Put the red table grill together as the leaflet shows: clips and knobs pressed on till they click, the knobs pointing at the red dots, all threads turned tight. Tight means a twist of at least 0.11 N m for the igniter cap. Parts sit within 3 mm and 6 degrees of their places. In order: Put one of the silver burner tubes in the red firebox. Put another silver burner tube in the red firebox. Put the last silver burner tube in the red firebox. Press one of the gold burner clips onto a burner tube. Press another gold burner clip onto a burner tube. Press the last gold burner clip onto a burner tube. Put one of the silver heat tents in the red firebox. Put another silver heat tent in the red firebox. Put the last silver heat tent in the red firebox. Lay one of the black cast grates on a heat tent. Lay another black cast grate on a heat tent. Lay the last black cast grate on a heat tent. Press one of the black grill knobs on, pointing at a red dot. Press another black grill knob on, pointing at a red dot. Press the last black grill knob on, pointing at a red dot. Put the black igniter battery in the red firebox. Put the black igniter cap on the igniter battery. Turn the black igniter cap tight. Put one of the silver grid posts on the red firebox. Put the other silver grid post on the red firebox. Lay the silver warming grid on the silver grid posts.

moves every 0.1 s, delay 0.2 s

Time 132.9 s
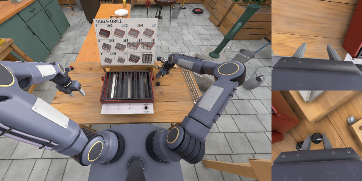C560 R548665385470594516547500588035e597578310 L403644323500600500600500502068e428535268

R512449476500495500500e507474472
R505457465500494500500
R490468459499493500500
R470480457499493500500
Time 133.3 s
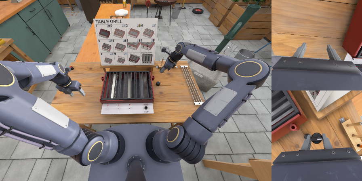C560 R552642379469594515542499591035e599567300 L403644324500600500600500502068e428535268

R456490459500493500500
R450494462500493500500
R448497463500493501500
R448499465500494501500
